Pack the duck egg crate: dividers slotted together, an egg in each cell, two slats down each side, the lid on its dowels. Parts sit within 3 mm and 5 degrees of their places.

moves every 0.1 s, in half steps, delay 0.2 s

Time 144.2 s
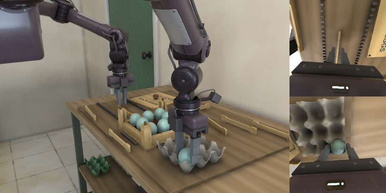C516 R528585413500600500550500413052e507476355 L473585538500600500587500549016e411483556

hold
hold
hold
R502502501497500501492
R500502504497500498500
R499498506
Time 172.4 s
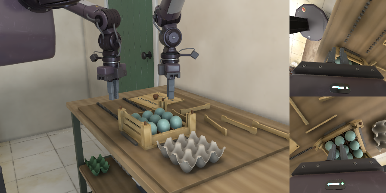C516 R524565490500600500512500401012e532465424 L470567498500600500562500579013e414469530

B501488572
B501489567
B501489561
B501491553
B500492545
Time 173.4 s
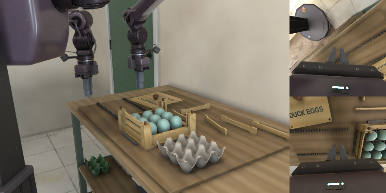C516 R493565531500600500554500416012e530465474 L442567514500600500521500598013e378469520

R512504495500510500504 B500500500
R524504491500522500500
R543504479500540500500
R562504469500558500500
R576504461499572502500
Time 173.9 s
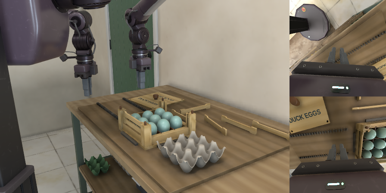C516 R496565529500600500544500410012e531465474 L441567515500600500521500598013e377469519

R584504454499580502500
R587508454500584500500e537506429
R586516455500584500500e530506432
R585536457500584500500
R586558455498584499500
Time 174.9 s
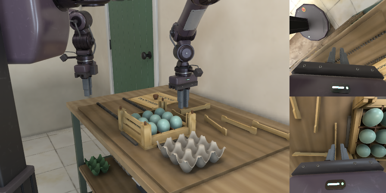C516 R539582505500600500416500445016e546475444 L442567515500600500521500598013e377468519

hold
hold
hold
hold
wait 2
R503506502
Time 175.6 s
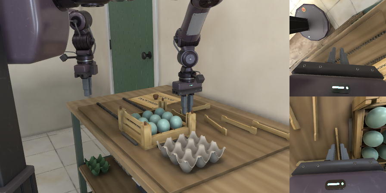C516 R541586504500600500412500452016e546477444 L442567515500600500521500598013e377468519

hold
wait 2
R501516503
R501530503500502500500
R501538503
R503540502500500500484
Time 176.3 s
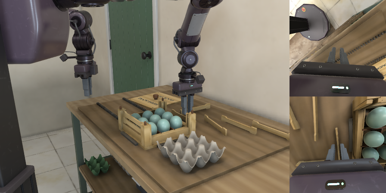C516 R541587504500600500412500452016e546477444 L442567514500600500521500598013e377468519

R503530502
R503516502
hold
hold
hold
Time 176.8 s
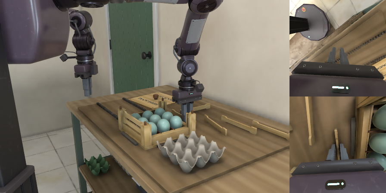C516 R541594504500600500412500453014e545480447 L442567515500600500521500598013e377468519

hold
R501488503
R501466503e508476479
R502438501
R501416498
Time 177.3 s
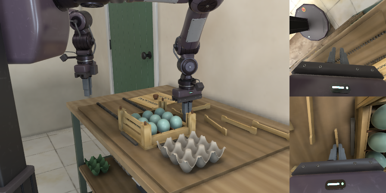C516 R541593504500600500412500453005e545479447 L442567515500600500521500598013e377468519

R495412485
R486420469499498502500
R473446443499496502500
R464474426497496501500
R468494435
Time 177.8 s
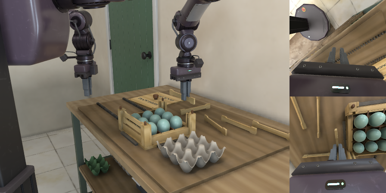C516 R538569499500600501412501452005e548474434 L441567515500600500521500598013e377469519

R479502457500498500500
R490506481500498500500
hold
hold
hold
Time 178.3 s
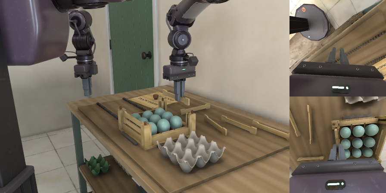C516 R531567486501600501413501450005e548475420 L441567514500600500521500598013e377469519

R503514502497500501500
R504524500495500497500
R503530502497500498500
R502530504
R502530501
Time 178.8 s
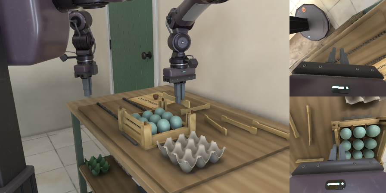C516 R532570486502600498413500450005e548475422 L442567514500600500521500598013e377469519

R502526501
R502518501
hold
hold
hold
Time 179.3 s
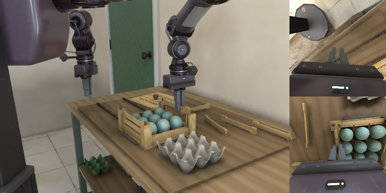C516 R532575486501600498413500450005e548476425 L441567515500600500521500598013e377469519

R503512502502500501500
R503520502503500502500
R503526502503500502500
R502530501
R502532501
R503530502
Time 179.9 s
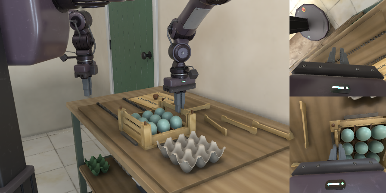C516 R532579486500600500413500450005e548476424 L442567514500600500521500598013e377469519

R503526502
R501522503500500500510
R502518501500500500507
R503512502
hold
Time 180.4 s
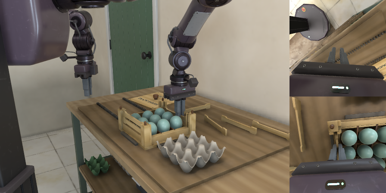C516 R532585486500600500413500450005e548477427 L442567515500600500521500598013e377469519

hold
hold
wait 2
R502492501
R503476502499500502504
R508462502
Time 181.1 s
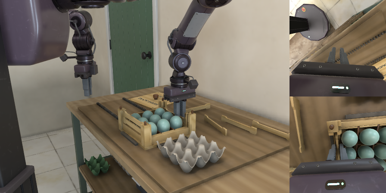C516 R532586486500600500413501450012e548477428 L442567515500600500521500598013e377469519

R516458500500504500500
R538472499500508500500
R562490497500514500500
R592504493500520500500
R609512492499522502500
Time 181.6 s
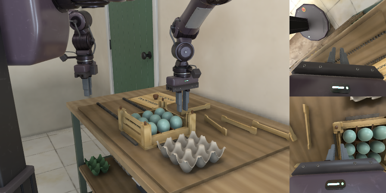C516 R536576486500600500412500452016e548476422 L441567514500600500521500598013e377469519

R607530491499522502500
R592544493500520500500
R565544496498514499500
R539536497499508497500
R519522499
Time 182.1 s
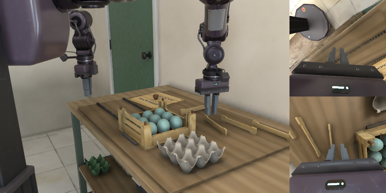C516 R562581483499600500404499471016e548476422 L442567514500600500521500598013e377469519

hold
hold
hold
R502518504
R502532504
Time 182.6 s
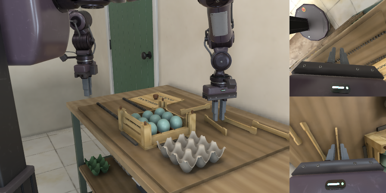C516 R567585482501600500403500474016e548477425 L441567514500600500521500598013e377469519

R503540502499500502500
R504540500499500502484
R502530501e501496505
R502516501
R502508504
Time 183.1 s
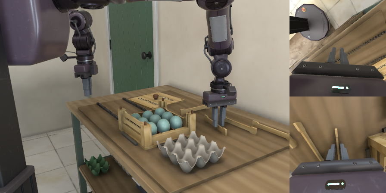C516 R567592482500600500403500474016e548479429 L442567515500600500521500598013e377469519

hold
hold
hold
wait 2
R503492502
R503474502
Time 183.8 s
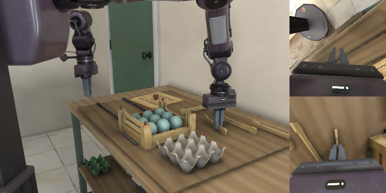C516 R567594482500600500403500474005e548478431 L441567515500600500521500598013e377469519

R499450502
R492430502500498500500
R469422505500494500500
R444422509500488500500
R416432513499480502500
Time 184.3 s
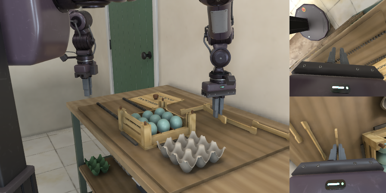C516 R566583483500600500404500473005e548476423 L442567515500600500521500598013e377469519

R396448516499476502500
R396472516499478502500
R408496511499480502500
R435510508499484502500
R462514506499490502500
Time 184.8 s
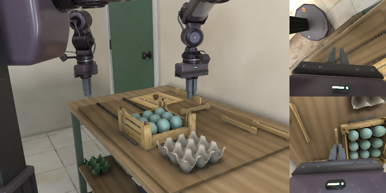C516 R540565486500600500410500455005e548475417 L441567515500600500521500598013e377469519

R484512504
hold
hold
R502504501
R502506501
R503514502497500498500
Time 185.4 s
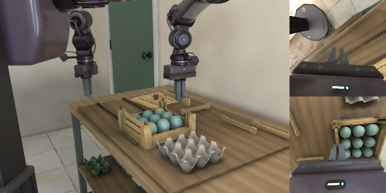C516 R532567486500600500414500450005e548475420 L442567514500600500521500598013e377469519

R503524502495500497500
R503528502
R503528502
R502528501
R502528501
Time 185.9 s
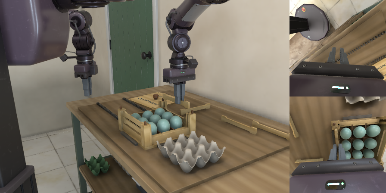C516 R532570486501600497414500450005e548476423 L441567515500600500521500598013e377469519

R502518501
hold
hold
R502512504502500501500
R502520504503500502500
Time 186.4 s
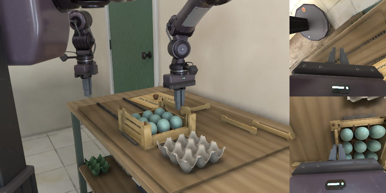C516 R532575486501600498413500450005e548476424 L442567514500600500521500598013e377469519

R503522502503500502500
R503522502502500501511
R502518501
R502512501
hold
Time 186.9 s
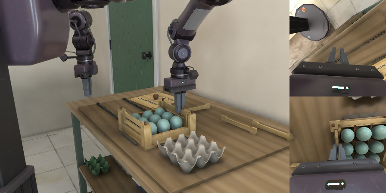C516 R532578486500600500413500450005e548477424 L442567514500600500521500598013e377469519

hold
hold
hold
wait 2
R502488504
R503474502
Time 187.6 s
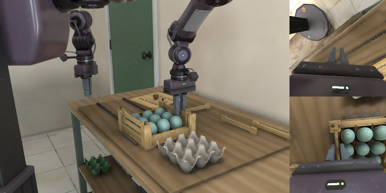C516 R532580486500600500414500450016e548477425 L442567515500600500521500598013e377469519

R513472501
R528480500
R557492498
R587500497
R612504494
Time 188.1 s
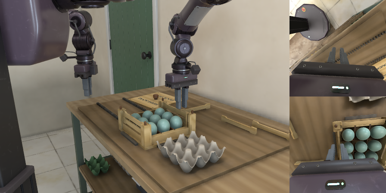C516 R534574486500600500413500450016e548476421 L441567514500600500521500598013e377469519

R627506493
R631508493
R631514493
R622538493e502498536 Le487496502
R609558496e502500552
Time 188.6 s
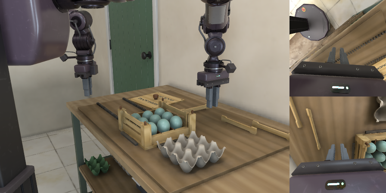C516 R561573484500600500413500450016e548476421 L442567514500600500521500598013e377469519

R580558498
R551546500
R523528500
R509510501
hold
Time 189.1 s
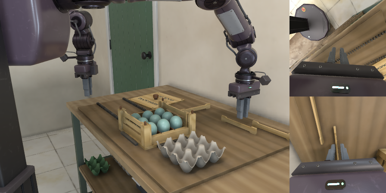C516 R589585482500600500414500450016e548478436 L442568515500600500521500598013e377469519

hold
hold
hold
R505508503
R505508503
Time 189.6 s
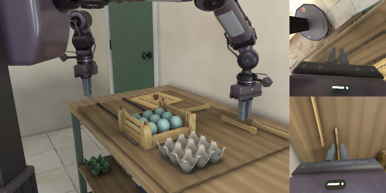C516 R590585482500600500414500450016e548479436 L441567514500600500521500598013e377469519

R503508502
hold
hold
hold
R503518502
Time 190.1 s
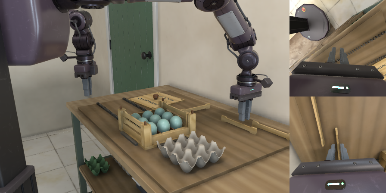C516 R590586482500600500414500450016e548479437 L442567514500600500521500598013e377469519

R503530502
R505540503
R505542503500500500484
R502530504
R503516502
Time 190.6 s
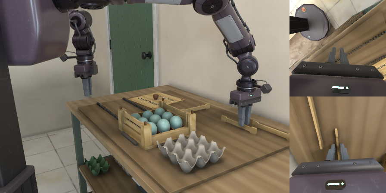C516 R590592482500600500414500450016e547481439 L442567515500600500521500598013e377469519

hold
R503506502
hold
hold
hold
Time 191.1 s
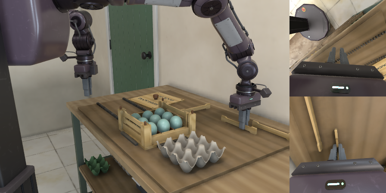C516 R590594482500600500414500450005e547482441 L441567515500600500521500598013e377469519

hold
hold
hold
R504506500
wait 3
R502490501
R494470499500494500500
R471446495502476501500
R444426486499458502500
R414416477499438502500
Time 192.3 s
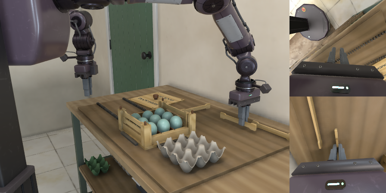C516 R588589481501600500416501446005e547480437 L442568515500600500521500598013e377469519

R393416473499422502500
R383430471499414502500
R379448469499412502500
R379472469499412502500
R381494470499412502500e485482454 Le490494501
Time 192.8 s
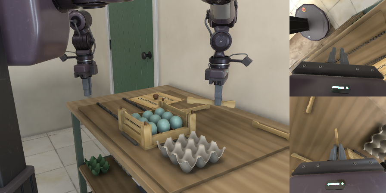C516 R560567474500600501468501405005e546477410 L441567514500600500521500598013e377469519

R389510472499418502500
R402518473499430502500
R431520483499450502500
R459516490499470502500
R483512497500486500500
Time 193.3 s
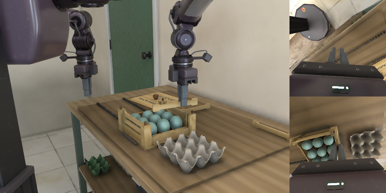C516 R530566466501600500541500409005e543474399 L441567515500600500521500598013e377469519

hold
R502504501499500502500
hold
hold
R503504502
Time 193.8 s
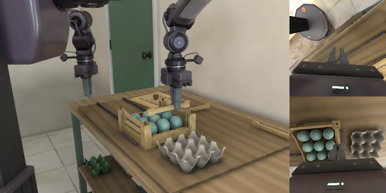C516 R526567465500600500550500413005e543474400 L442567514500600500521500598013e377469519

hold
R503510502501500498500
R502518501502500497500
R502526501502500497500
R503528502
R503528502
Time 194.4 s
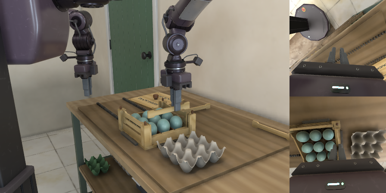C516 R526569465502600501550500413005e543473400 L442567515500600500521500598013e377469519

R502530501
R502524501
R503514502501500498500
hold
hold
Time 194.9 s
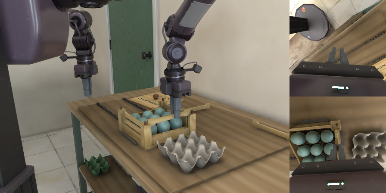C516 R526575465502600501550500413005e544473402 L441567515500600500521500598013e377469519

hold
hold
R503502502
hold
R502502504
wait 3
R503512502498500503500
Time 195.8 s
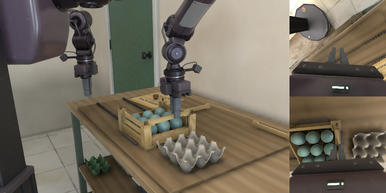C516 R526575465503600502550500413005e544473402 L442567514500600500521500598013e377469519

R503520502497500505500
R503526502
R503530502
R502532501
R502530501
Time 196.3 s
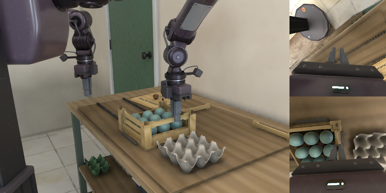C516 R526579465501600500550500413005e545474405 L441567515500600500521500598013e377469519

R502526501
R502522501500500500510
R502516501500500500507
R503510502
R503508502
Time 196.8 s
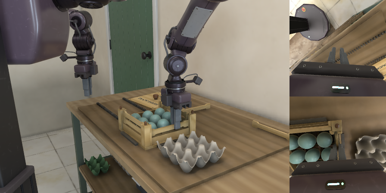C516 R526585465501600500550500413005e546474408 L442567515500600500521500598013e377469519

hold
hold
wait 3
R502488501
R503470502499500502504
R511448502499496502500e487498458
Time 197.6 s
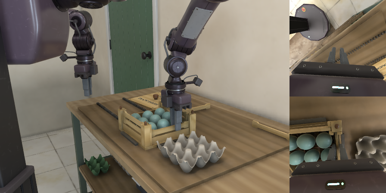C516 R526586465501600500550500413012e546474409 L442567515500600500521500598013e377469519

R521434503500490500500e484500451
R549446508500474500500
R578470513500458500500
R603490518499446502500
R620500521497436501500
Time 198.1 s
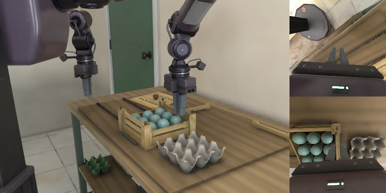C516 R531571466501600501559500419016e544474400 L441567514500600500521500598013e377469519

R626504522498432499500
R629506522500430500500
R627508521500430500500
R627514521501430498500
R622530520501434498500
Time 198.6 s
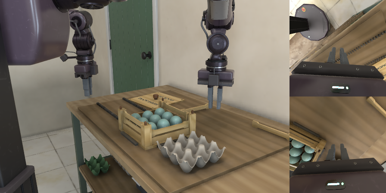C516 R563570470499600500594500466016e546473407 L442568515500600500521500598013e377469519

R619544518501436498500
R607552516498442499500
R591556514498452499500e494526594
R578552513501460498500e490524593
R563536511501470498500e482524575
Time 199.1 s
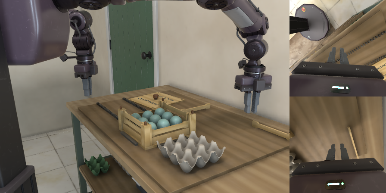C516 R595578475499600500596501526016e548480430 L442567515500600500521500598013e377469519

R541524505499480497500e487524543
R523514504e497510512
Re504492493
hold
hold
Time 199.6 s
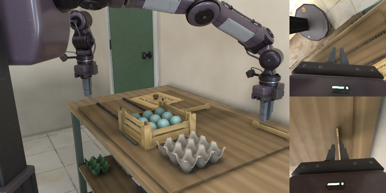C516 R607585477500600501587500549016e543488450 L441567515500600500521500598013e377469519

hold
hold
R510508503
R511508504
hold
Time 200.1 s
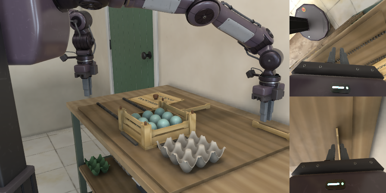C516 R607585477500600501587499549016e543488450 L442567515500600500521500598013e377469519

hold
hold
R510520503
R510534503
R509542505
